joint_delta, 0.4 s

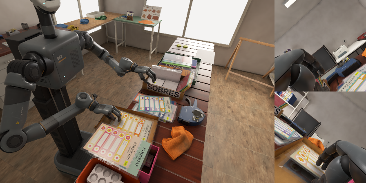R joints 6 51 -66 129 -46 -73 92, 435 -103 976, 53 -1 -85, 85 -3 53, 31, tips 16 22 124, 26 70 125, 6 70 125, -13 40 67. L joints 1 51 -28 125 -21 -39 67, 576 193 1083, 64 -9 -76, -75 11 -65, 30, tips 17 -23 124, 26 -70 125, 6 -70 125, -13 -40 67. Torso joints 755. Base. Camera 685 -645 1662, -18 76 -63, 96 27 4

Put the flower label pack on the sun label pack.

R515501514544627465435499t500500499i500500500r500500500 L500501500501501499500501t500500500i500500500m500500500r500500500 B500500500
